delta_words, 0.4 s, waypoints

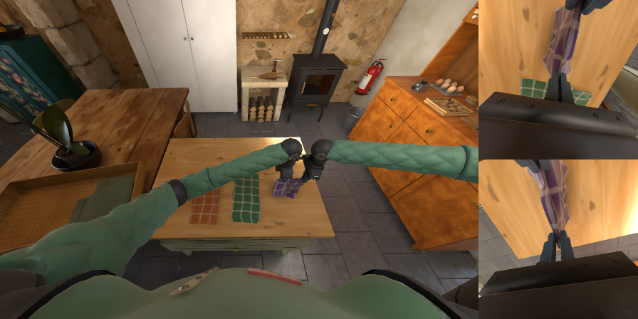R 319 682 441, -5 100 0, 4 0 100, 10. L 210 683 447, 4 100 1, -4 1 -100, 3. Base. Head 0 50. Camera 1608, 0 77 64, 100 0 0

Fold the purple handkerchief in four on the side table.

R right 1 up 21 away 9 ccw 2 close 5 L left 1 up 22 away 5 ccw 2 open 2 B499500500
